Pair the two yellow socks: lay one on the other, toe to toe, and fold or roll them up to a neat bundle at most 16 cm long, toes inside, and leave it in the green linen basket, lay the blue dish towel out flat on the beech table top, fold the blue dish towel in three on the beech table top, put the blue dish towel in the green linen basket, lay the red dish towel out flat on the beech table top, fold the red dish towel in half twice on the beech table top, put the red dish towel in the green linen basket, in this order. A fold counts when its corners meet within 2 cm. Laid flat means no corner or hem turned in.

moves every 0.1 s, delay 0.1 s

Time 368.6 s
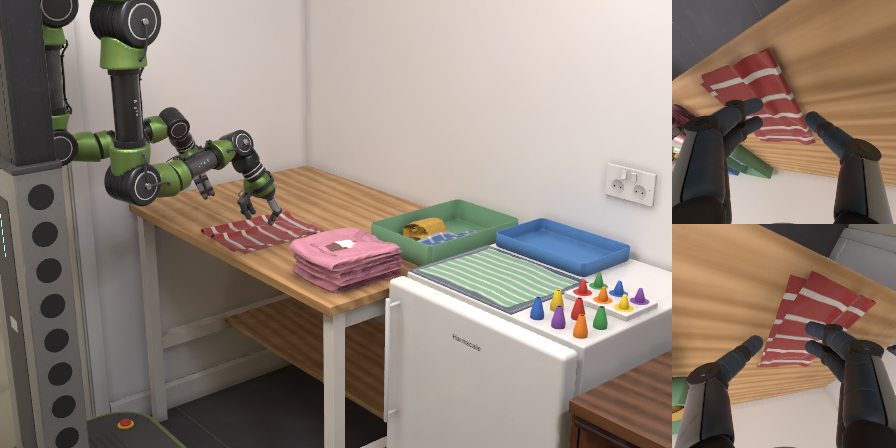C519 R445715873499589546418473551046t500468646i512531647m488531647e377665789 L401714929544589487477524594046t500532646i512469647m488469646e307664876

R492503498507544511500 L494502493487455496500
R492504500507544511500 L494503492487455496500
R491505502507544511500 L495504490487455496500
R489506503507544511500 L496504488487456496500
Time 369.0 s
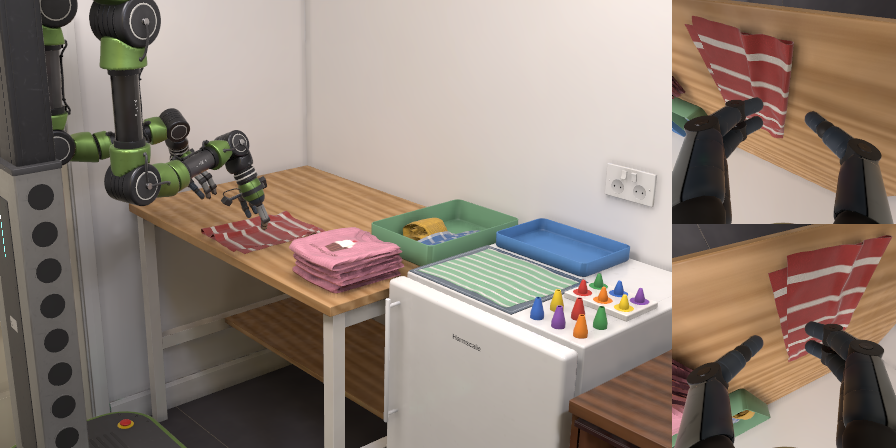C519 R443716873513586550456460580046t500468646i512531647m488531647e378665789 L400715927552586499437539567046t500532646i512469647m488469646e306664876

R487506505508544511500 L497505486487456494500
R485507506509543511500 L497506484487456493500
R484507508509543510500 L498507482487456491500
R483508510509543510500 L499507480487456491500
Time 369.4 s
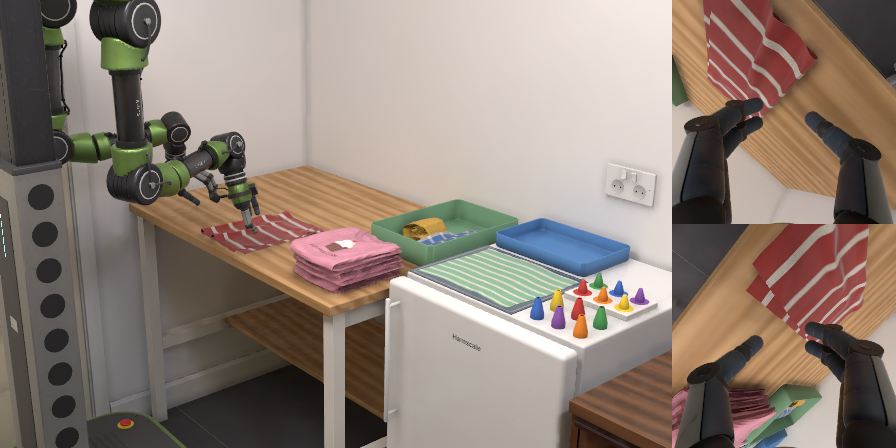C519 R439719875527583548502449586046t500468646i512531647m488531647e378665790 L400717923555582513418551524046t500532646i512469647m488469646e304664876

R482508512509543510500 L500508479487456490500
R482509513509543510500 L501508477487456490500
R481508514509543510500 L501509477488456490500
R482508513509541510500 L501508478488459491500
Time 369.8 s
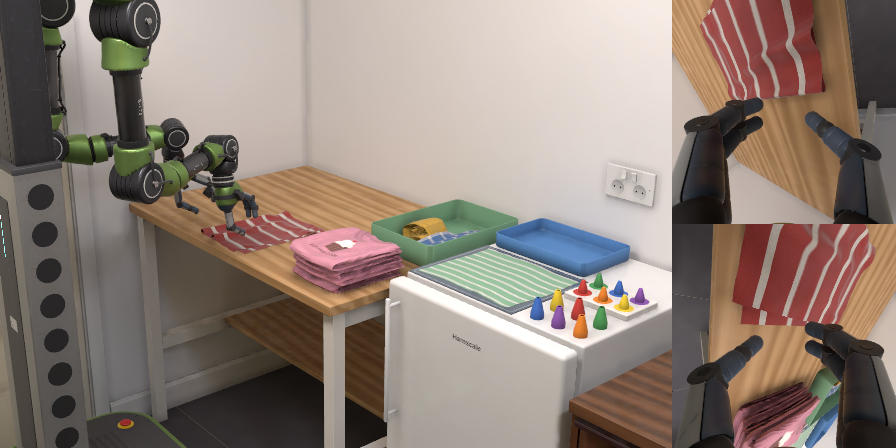C519 R434721879540582541546444568046t500468646i512531647m488531647e380665792 L400720916554579529424560476046t500532646i512469647m488469646e302664876

R486506509507530507500 L500506483491470493500
R492503505504517505500 L499503490
hold
hold
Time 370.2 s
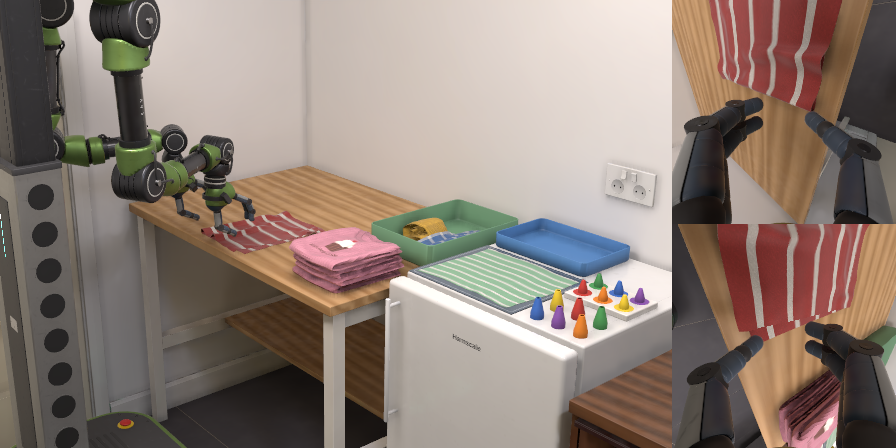C519 R430723882544583534566444550046t500468646i512531647m488531647e380665793 L400722912550579537437562453046t500532646i512469647m488469646e301664876

hold
hold
R498511500 L499499500500500500500
R496522501500500499500
R496527501
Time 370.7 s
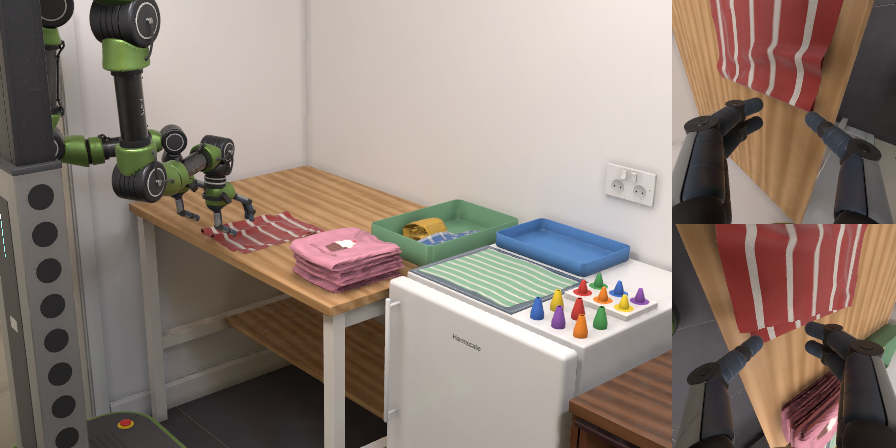C519 R430725882544583534566444550046t500468646i512531647m488531647e380665794 L400722912550579537437562453046t500532646i512469647m488469646e301664876

R497524501
R498519500 L500500499
R498515500
R499510499
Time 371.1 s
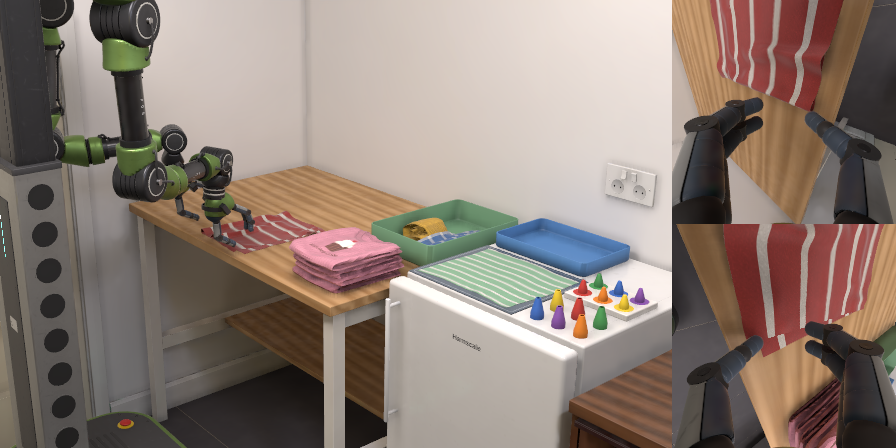C519 R429732882545583534566444550046t500468646i512531647m488531647e381665794 L400722912549579537437562453046t500532646i512469647m488469646e301664876

R499505499
hold
hold
hold
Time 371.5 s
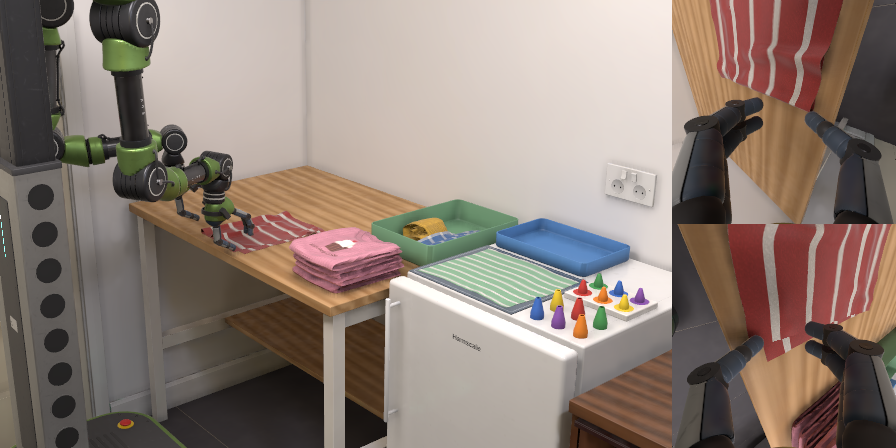C519 R429734882545583534566444550045t500469645i512531647m488531647e381665794 L400722912549579537437562453046t500532646i512469647m488469646e301664876

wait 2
Rt500498500
R501500498
R503500497
R506500495
R507500494
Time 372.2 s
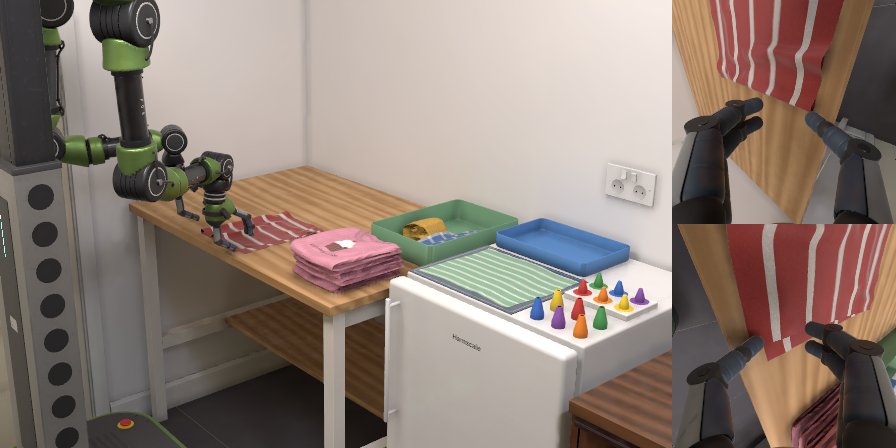C519 R430734882545583534566444550045t500469645i512531647m488531647e381665794 L400722912550579537437562453046t500532646i512469647m488469646e301664876

R508500493t500498501
R508500493
R507500493t500497501
R507500494
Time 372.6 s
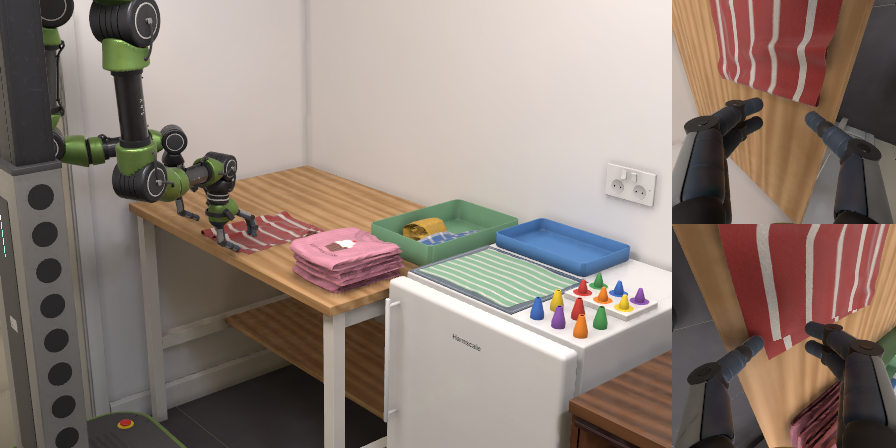C519 R433734880544583534566444550045t500469646i512531647m488531647e380665794 L400722912550579537437562453046t500532646i512469647m488469646e301664876

R505500495
R504500496
hold
Rt500496500
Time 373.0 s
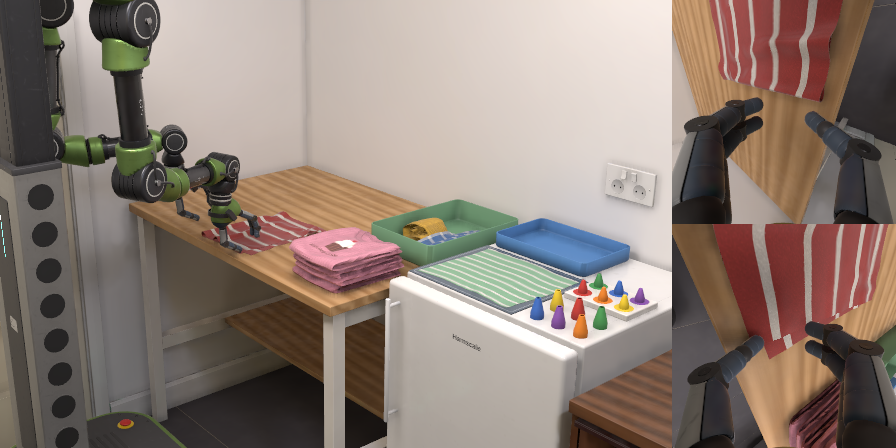C519 R434734878544583534566444550045t500469646i512531647m488531647e380665793 L400722912550579537437562453046t500532646i512469647m488469646e301664876

hold
R500500499
R500500499500500500500
hold
R499496499
R499490498
R499484496500497500500t500497501
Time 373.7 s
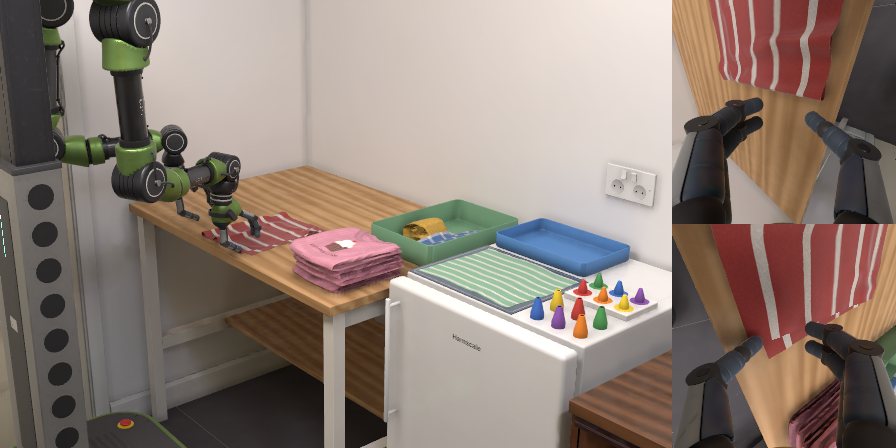C519 R434733878544583534566444550048t500466645i512531647m488531647e380665793 L400722912549579537437562453046t500532646i512469647m488469646e301664876

R499479493501492499500t500501500
R499476489501487498500t500502500
R498475485502483498500t500503500
R498478486502485498500t500502500
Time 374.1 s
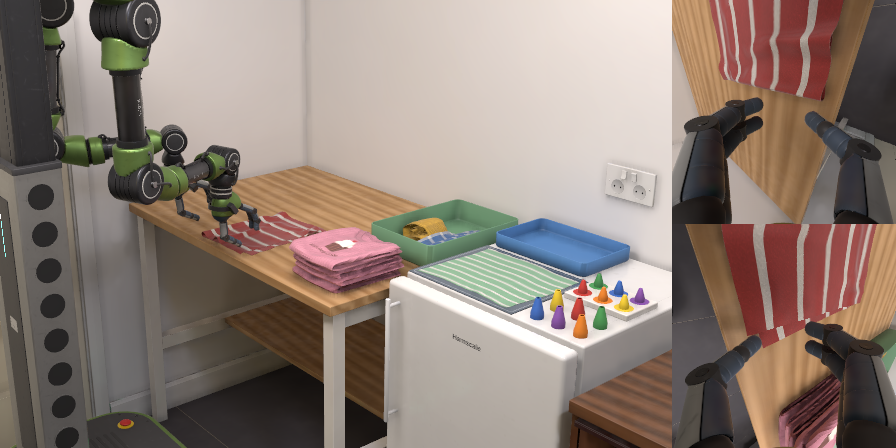C519 R434726875541582540559443557047t500467646i512531647m488531647e378665789 L400722912550579537437562453046t500532646i512469647m488469646e301664876

hold
R499493496
R499497498500498499500
hold
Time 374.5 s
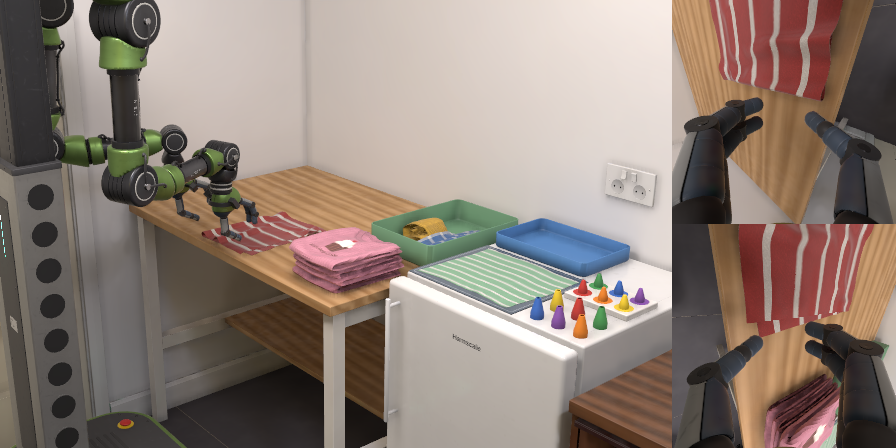C519 R434723873538581544553441561046t500468646i512531647m488531647e376665786 L400722912549579537437562453046t500532646i512469647m488469646e301664876

hold
hold
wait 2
R500500501
R501500501
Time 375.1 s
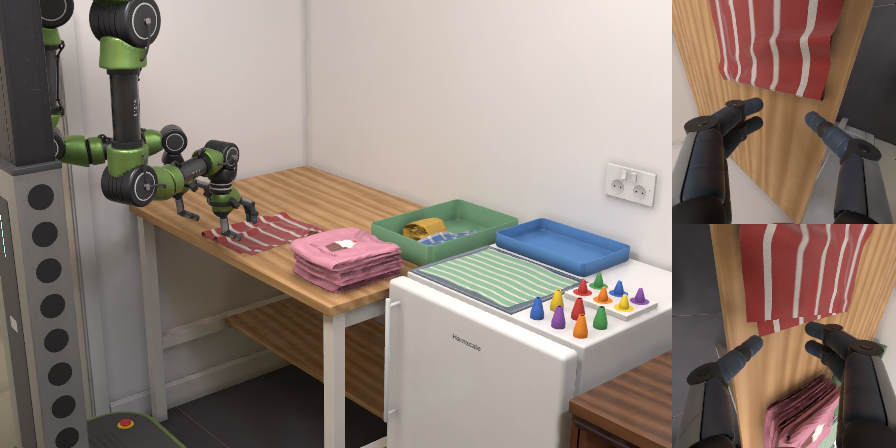C519 R434723873538581544553441561046t500468646i512531647m488531647e376665786 L400722912549579537437562453046t500532646i512469647m488469646e301664876

hold
hold
hold
R499506505499498501500 L504505499499507502500
R498511510499496502500 L510512499498515504500
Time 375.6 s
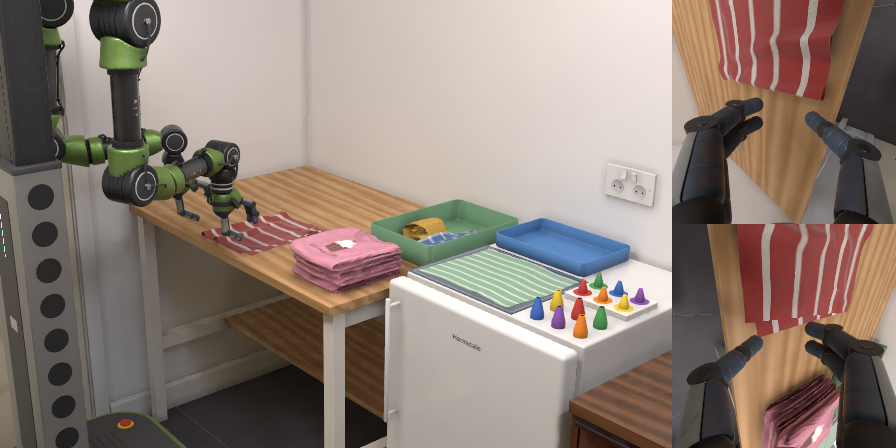C519 R434723874538581544553442562046t500468646i512531647m488531647e376665787 L400722912550579536436561454046t500532646i512469647m488469646e301664876

R498516514498495502500 L514517500497521505500
R498517515498495502500 L514519500497522505500
R498518511499496501500 L510519500498516503500
R498517507 L506518499499509502500
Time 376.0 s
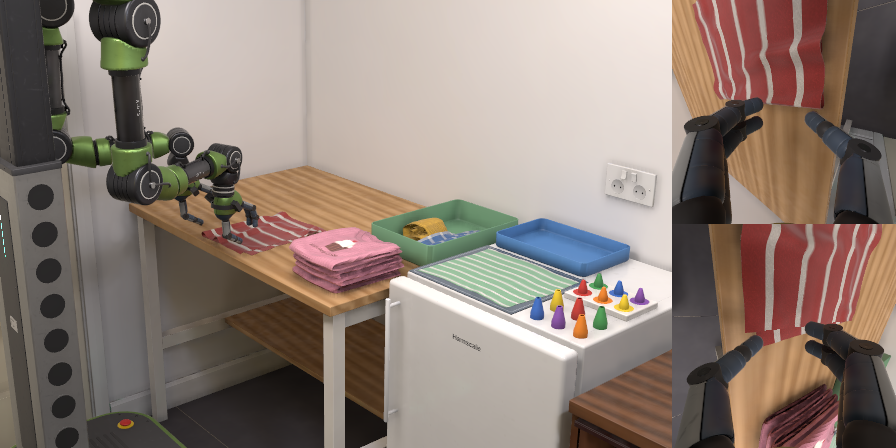C519 R434728878534583544551444565046t500468646i512531647m488531647e379665791 L405727912552582523425557466046t500532646i512469647m488469646e308665878

R499516502 L502517499
R499515500 L500516499
R499511499 L499512499
hold
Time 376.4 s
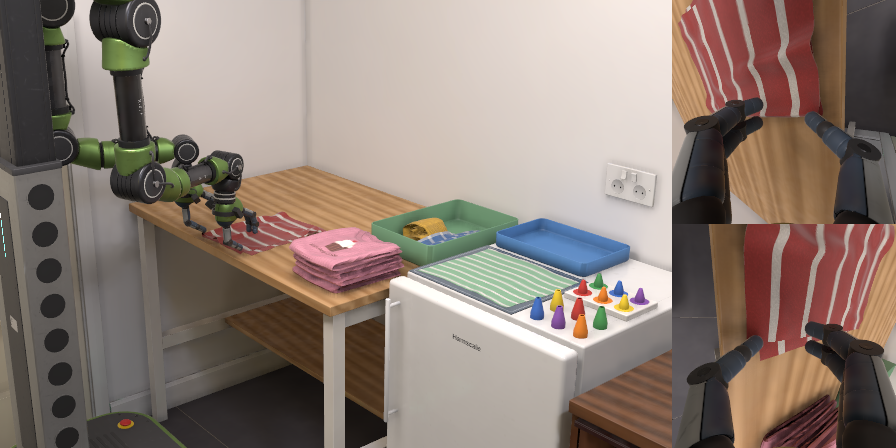C519 R433733879534583545550444566046t500468646i512531647m488531647e380665792 L406733912552583520423556470046t500532645i512469647m488469646e309665878

hold
hold
hold
Rt500499500
L500501500
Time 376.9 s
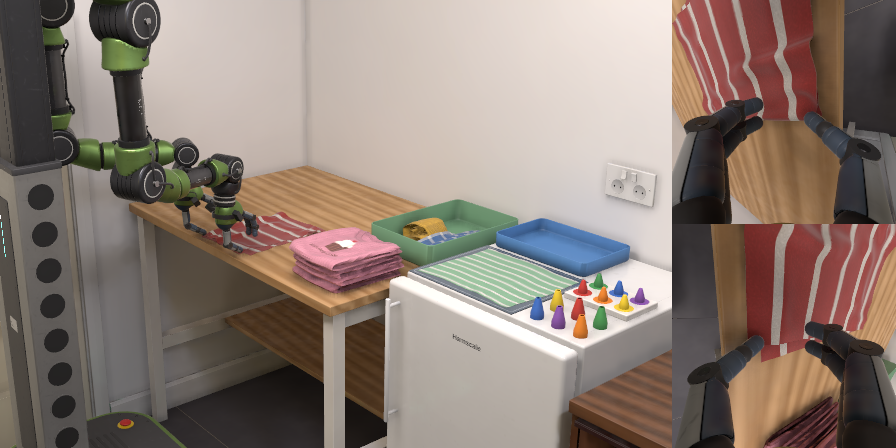C519 R433734879533583545550444566045t500469645i512531647m488531647e380665792 L406734912552583520423556470045t500531645i512469647m488469646e309665878

Rt500498500
Lt500502500
Lt500502501
Lt500503501
hold
Rt500498501
Rt500497501
R500500500500499500500 Lt500503501
R501501499 Lt500504501
R503500498
R504500496t500497500
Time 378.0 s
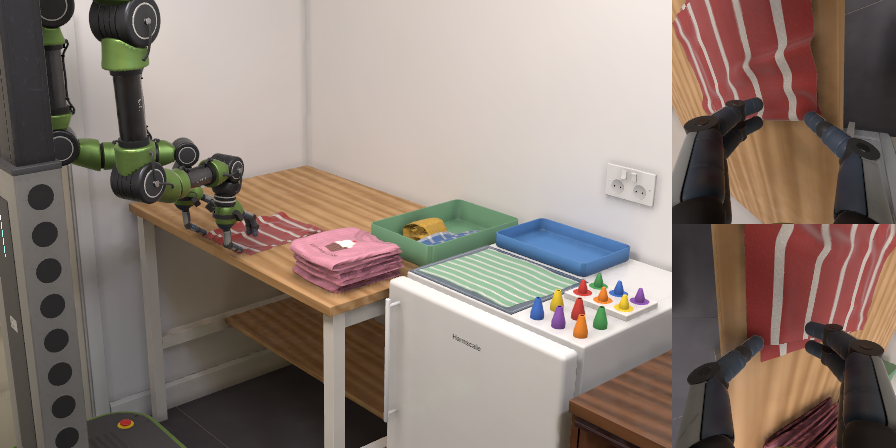C519 R434734879533583545550444566045t500468646i512531647m488531647e380665793 L406734912552583520423556470045t500531646i512469647m488469646e310665878

R505500495
R505500495
R505500495 Lt500504500
R505500495
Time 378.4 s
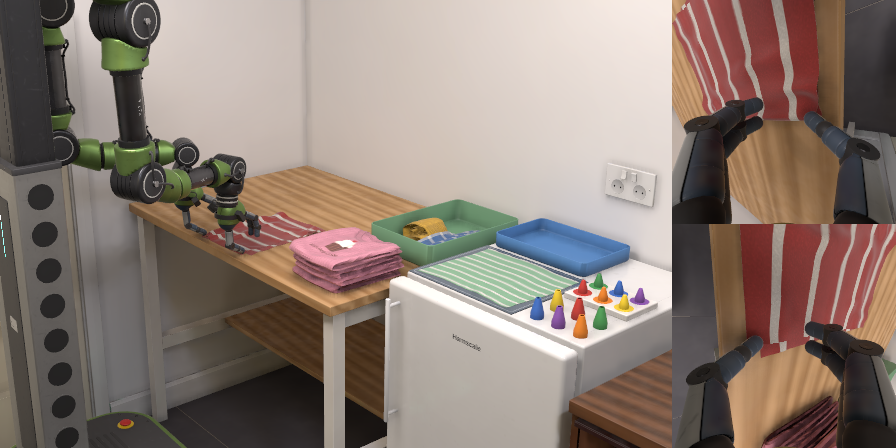C519 R435734878533583545550444566046t500468645i512531647m488531647e380665792 L406734912552583520423556470045t500531646i512469647m488469646e310665878

R505500495 Lt500505500
R504500495
R504501495
R503500496
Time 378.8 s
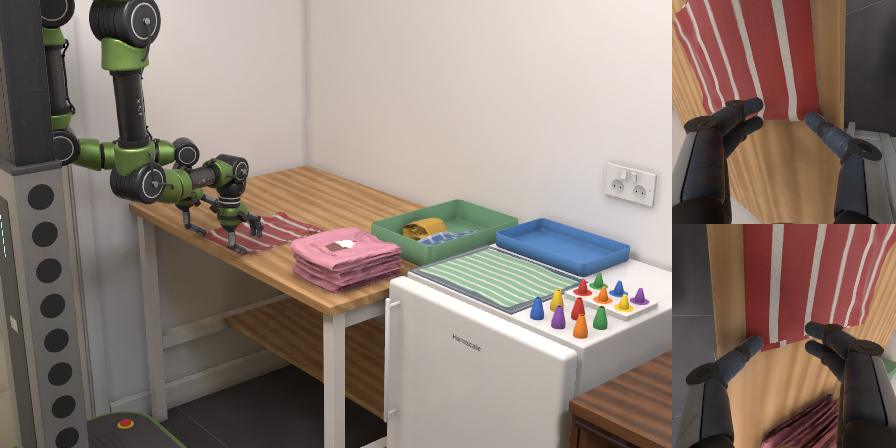C519 R437734876533583545550444566046t500468645i512531647m488531647e380665792 L406734912552583520423556470046t500532645i512469647m488469646e310665878

R503500496
Lt500504501
Rt500498501
hold
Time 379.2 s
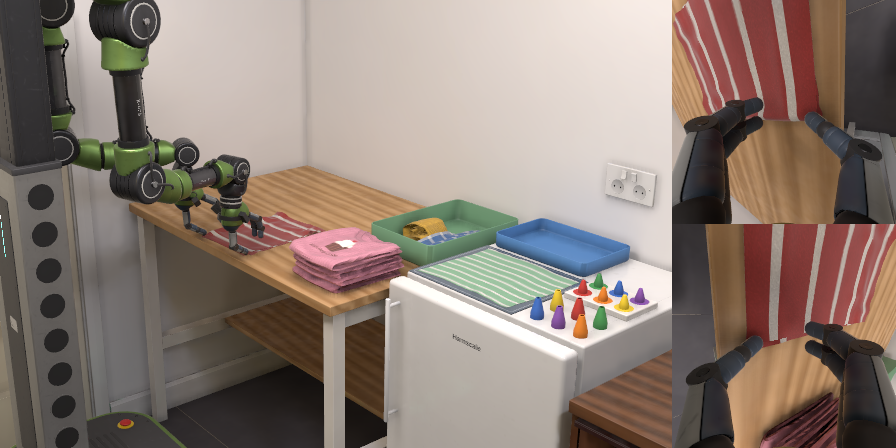C519 R438734875533583545550444566046t500468646i512531647m488531647e380665792 L406734912552583520423556470046t500532645i512469647m488469646e310665878

R500500499
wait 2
R495493496500501499500t500489500i500508500m500508500 L495493496t500514501i500492500m500492500
R488486491t500488500 L491487493501499499500t500515500
R475484483501503498500t500488499 L482485486501497498500t500515500
R465489478502504498500t500495500 L476491481502496497500
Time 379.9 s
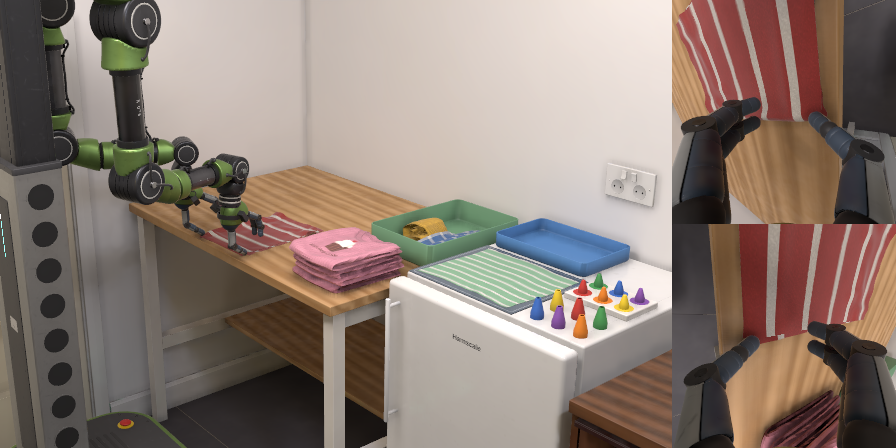C519 R436732874534583545550444566061t500459646i512537647m488537647e377665788 L404732911552583521423556469063t500543646i512463647m488463646e306665877

R467508479502504498500t500501500 L479508483501497497500t500498500
R478525486502503498500t500504500 L486524489501498498500t500494500
R490533493 L494532495t500493500
R497532498 L499531499500499499500
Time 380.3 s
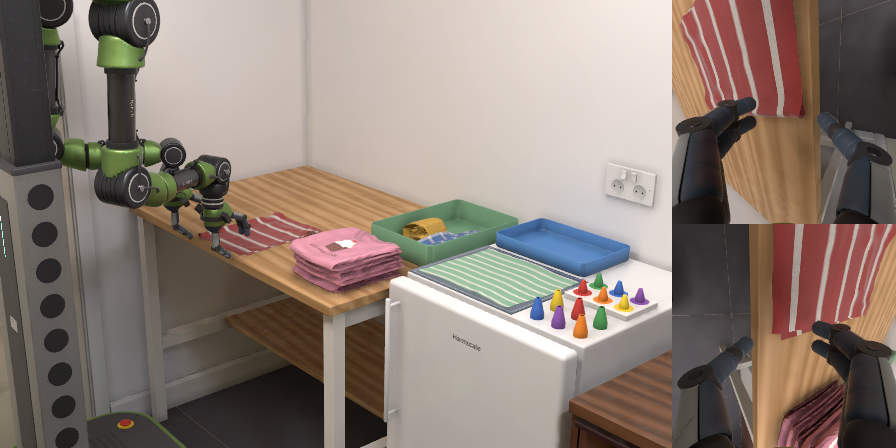C519 R427736868538581545551441563063t500459646i512539647m488539647e373664780 L398736906553581524426559467064t500542646i512462647m488462646e300664876

R500527500 L500527500
R500522500 L500522500
R499514499 L499514500
hold
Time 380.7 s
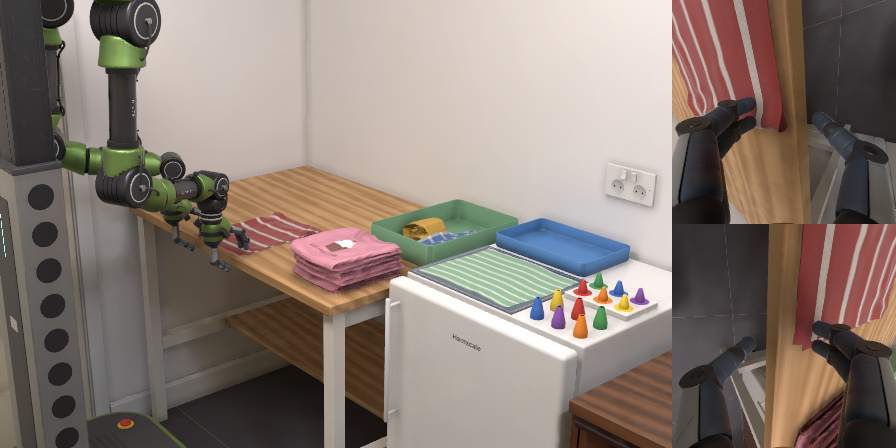C519 R427743868538581545551441562062t500459645i512539647m488539647e374664782 L399743906554581524426559467062t500541646i512462647m488461646e302664876

hold
hold
hold
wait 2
L500500500
